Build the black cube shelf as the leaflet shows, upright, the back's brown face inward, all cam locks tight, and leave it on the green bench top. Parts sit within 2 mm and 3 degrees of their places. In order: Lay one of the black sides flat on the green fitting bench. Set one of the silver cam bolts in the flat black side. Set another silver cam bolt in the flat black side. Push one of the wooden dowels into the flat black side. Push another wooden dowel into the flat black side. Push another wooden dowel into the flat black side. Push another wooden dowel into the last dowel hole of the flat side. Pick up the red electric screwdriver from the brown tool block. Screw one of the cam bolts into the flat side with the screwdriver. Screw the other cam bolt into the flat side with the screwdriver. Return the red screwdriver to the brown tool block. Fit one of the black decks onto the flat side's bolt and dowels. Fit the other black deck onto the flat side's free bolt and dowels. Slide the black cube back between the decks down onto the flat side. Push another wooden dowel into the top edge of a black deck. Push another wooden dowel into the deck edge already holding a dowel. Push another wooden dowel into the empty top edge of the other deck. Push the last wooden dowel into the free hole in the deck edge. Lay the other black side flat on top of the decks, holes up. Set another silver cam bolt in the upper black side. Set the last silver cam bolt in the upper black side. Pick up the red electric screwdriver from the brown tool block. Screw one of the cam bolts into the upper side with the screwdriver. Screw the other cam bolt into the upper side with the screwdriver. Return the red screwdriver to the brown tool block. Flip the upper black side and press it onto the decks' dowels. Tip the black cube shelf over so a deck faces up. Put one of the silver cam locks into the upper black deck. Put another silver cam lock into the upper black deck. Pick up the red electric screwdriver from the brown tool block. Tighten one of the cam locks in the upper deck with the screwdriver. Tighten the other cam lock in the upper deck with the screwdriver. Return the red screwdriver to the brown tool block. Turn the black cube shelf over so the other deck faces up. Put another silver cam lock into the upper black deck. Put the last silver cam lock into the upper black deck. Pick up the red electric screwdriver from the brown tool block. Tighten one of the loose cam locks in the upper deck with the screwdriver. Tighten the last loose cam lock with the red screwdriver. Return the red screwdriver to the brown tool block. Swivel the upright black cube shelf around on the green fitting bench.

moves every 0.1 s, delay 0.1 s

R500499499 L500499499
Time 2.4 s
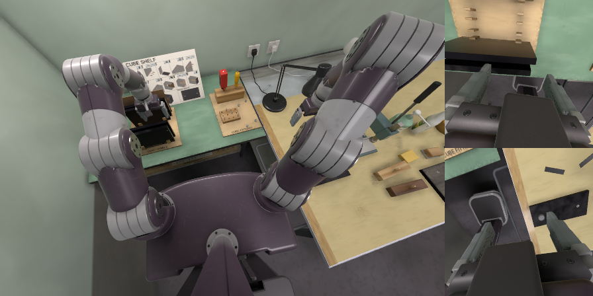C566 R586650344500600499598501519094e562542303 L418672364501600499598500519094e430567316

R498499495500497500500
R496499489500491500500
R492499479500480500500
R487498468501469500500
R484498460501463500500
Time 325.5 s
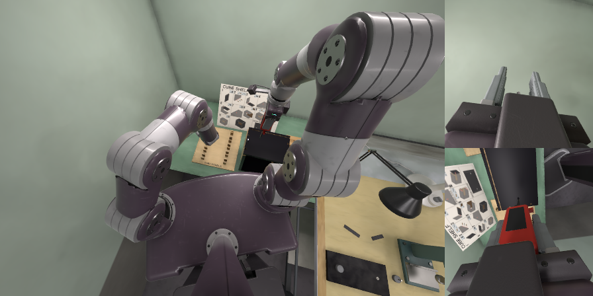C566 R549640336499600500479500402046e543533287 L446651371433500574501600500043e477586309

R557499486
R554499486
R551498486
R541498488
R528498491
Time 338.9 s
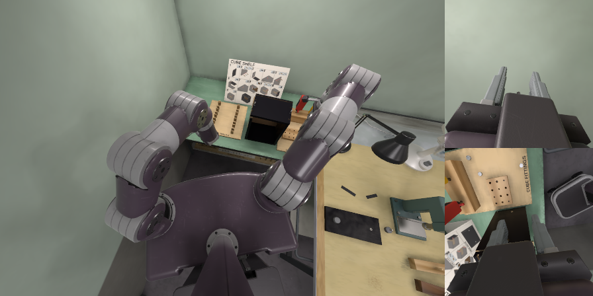C567 R614686368500600500478500402044e583581325 L446652370433500574500600500043e476586308

hold
hold
hold
hold
hold
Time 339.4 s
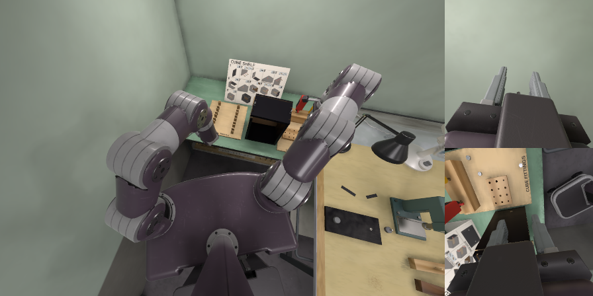C566 R614686368500600500478500402044e584581327 L446651371433500574501600500043e476586309

R499492504502500499500
R498484510505500497500
R498471521510501494500
R497460531514502491500
R497452538518502490500
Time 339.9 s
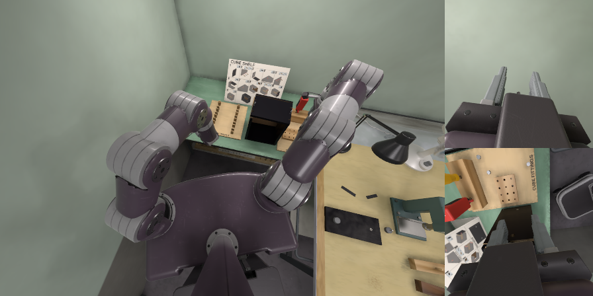C566 R614678375506599510477511403044e579573325 L446651371433500574501600500043e476586309

R496449542521502489500
R492447542523502489500
R484449538523501491500
R474461526521500493500
R467474515519499495500
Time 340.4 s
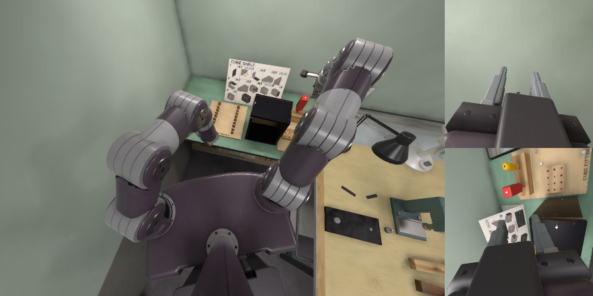C566 R609652396524585546480551416044e568559320 L446651371433500574501600500043e476586309

R463482507517499496500
R463490501516499497500
R462496498515500498500
R459502494516500498500
R457507489518501497500
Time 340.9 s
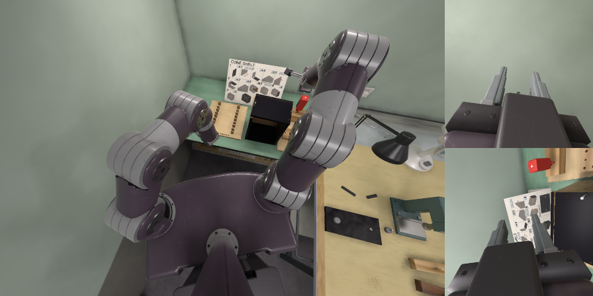C566 R591646399529566569484574435044e557555316 L446651371433500574501600500043e476586309

R459514485519501497500
R463520482518501497500
R469526479517502497500
R474530477517502497500
R477532476516501496500
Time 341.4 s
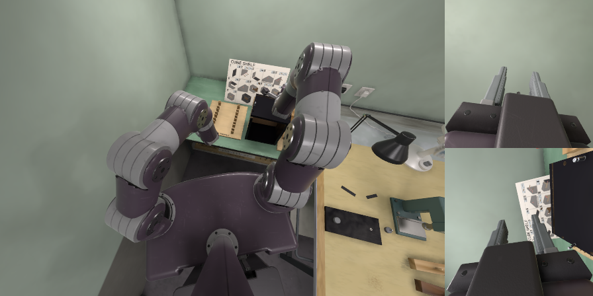C566 R572656390534540585487592462044e549569323 L446651371433500574501600500043e477586309

R477534475516501496500
R476535474515500496500
R474537472514498495500
R473539471513496495500
R471542469512495495500
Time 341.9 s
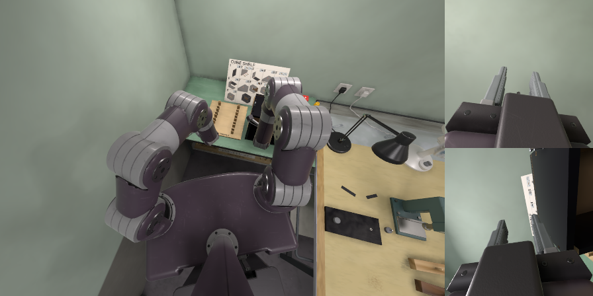C566 R560674377536513592495599488044e538602329 L446651371433500574501600500043e477586309

R474541476509494496500
R479538488506494498500
R488527501503496499500e500530467
R498512512
R502500512
